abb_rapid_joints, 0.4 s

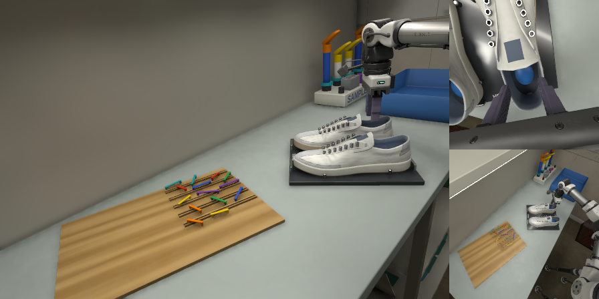R joints 92 96 -92 69 -84 90 -58, 578 -536 907, 0 0 -100, 56 -83 0, 44. Torso joints 607. Base. Camera 261 297 1212, 71 -58 -40, -67 -72 -14
MoveAbsJ [92.2,96.0,-91.8,68.5,-83.7,90.4,-58.1], vmax, fine, tool0;
g_MoveTo 44.1;
Set_torso [607.1];
Set_base [0.0,0.0,0.0];

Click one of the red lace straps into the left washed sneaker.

MoveAbsJ [90.6,98.7,-89.9,74.6,-81.6,92.2,-53.0], vmax, fine, tool0;
Set_base [-0.1,0.0,0.0];
